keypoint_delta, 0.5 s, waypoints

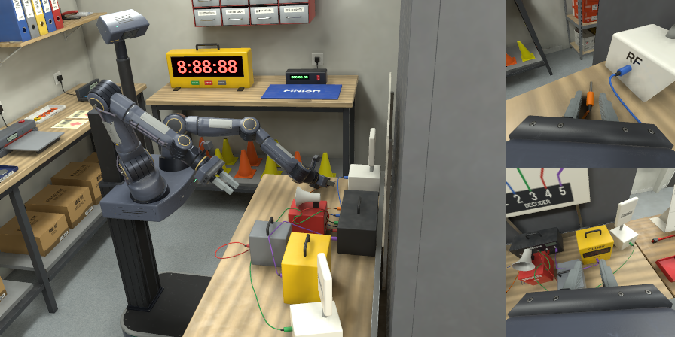R -134 807 1485, 74 58 -34, -42 0 -91, 32. L 271 1139 2082, 64 55 53, 63 0 -77, 32. Base. Camera 1957, -3 45 89, 100 8 0

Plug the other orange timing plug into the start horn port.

R500500500 L499501500481499524521500475 B500500500
